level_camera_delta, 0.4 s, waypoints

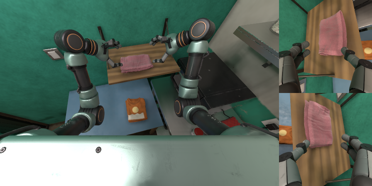R 81 349 462, -63 67 38, -12 -57 82, 79, tips 0 -48 145, 12 47 147, -12 47 147. L -111 349 435, 53 66 53, 13 56 -82, 79, tips 0 48 145, 12 -47 146, -12 -47 147. Base. Head 0 60. Camera 886, 0 87 50, 100 0 0

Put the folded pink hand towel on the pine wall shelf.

R520501452508505501501t500499500i500500500m500501500 L491500458509505500501t500500500i500500500m500500500 B500500500 E500500
